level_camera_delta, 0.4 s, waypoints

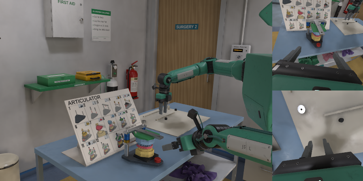R 181 443 1474, -1 100 0, 66 0 75, 35. L 168 385 850, -42 50 76, 88 1 48, 110. Base. Camera 540, 1 21 98, 100 -3 0

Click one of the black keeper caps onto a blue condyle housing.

R538540614500500500500 L500500500500500500500 B500500500
